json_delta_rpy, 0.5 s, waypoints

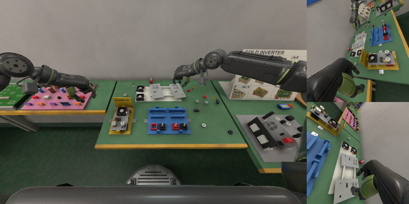R 559 -148 112, 24 -5 -97, 39 92 5, 21, tips 15 21 125, 15 72 126, 6 43 74, -10 40 66, -21 39 59. L 417 303 147, 0 0 -100, -58 82 0, 19, tips 15 -23 124, 15 -71 126, 7 -44 74, -10 -40 66, -21 -39 60. Base. Head 0 50. Camera 99 1 499, 64 0 -77, 0 -100 0

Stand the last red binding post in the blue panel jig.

{"right": {"position": {"x": 137.8, "y": 151.1, "z": -39.4}, "rotation": {"roll": -8.1, "pitch": -12.9, "yaw": 11.6}, "thumb": {"thumb_x": 0.1, "thumb_y": 0.7, "thumb_z": 0.0}, "index": {"index_x": -0.1, "index_y": -0.8, "index_z": -0.4}, "middle": {"middle_x": -0.1, "middle_y": 0.5, "middle_z": -0.5}, "ring": {"ring_x": 0.0, "ring_y": 0.6, "ring_z": -0.8}, "little": {"little_x": 0.4, "little_y": -0.4, "little_z": -0.4}}, "left": {"position": {"x": -0.1, "y": 0.4, "z": -0.2}, "thumb": {"thumb_x": 0.0, "thumb_y": 0.6, "thumb_z": 0.4}, "index": {"index_x": -0.1, "index_y": -0.4, "index_z": 0.0}, "middle": {"middle_x": -0.1, "middle_y": -0.2, "middle_z": 0.0}, "ring": {"ring_x": -0.1, "ring_y": 0.1, "ring_z": -0.5}, "little": {"little_x": -0.5, "little_y": -0.7, "little_z": -0.8}}, "base": {"forward": 0.0, "left": -0.1, "turn_left": 0.0}}
